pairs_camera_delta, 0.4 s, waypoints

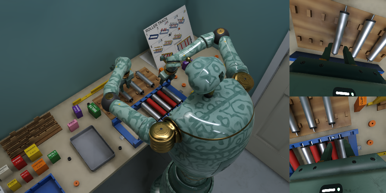R 118 -94 1553, -18 45 87, 73 -53 43, 36. L -122 -51 1559, -1 62 79, 74 -52 42, 36. Base. Camera 2134, 1 -62 -79

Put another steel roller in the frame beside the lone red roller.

R: position x=-104 y=-71 z=+53 rotation rx=+0.0 ry=+0.3 rz=+0.4 | L: position x=+0 y=+0 z=+0 | base forward=+0 left=+0 turn_left=+0.0
